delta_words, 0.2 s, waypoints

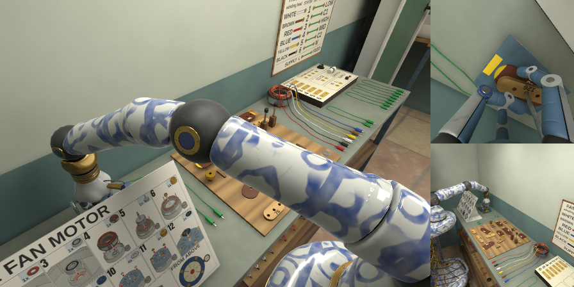R -306 590 392, -1 100 0, -60 -1 -80, 53, tips 0 28 102, 33 19 147, -33 19 147. Base. Camera 632, 0 65 76, 100 0 0

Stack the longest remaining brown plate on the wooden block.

R right 8 up 1 near 8 cw 8 close 1t500500499i500500500m500500500 B500499500
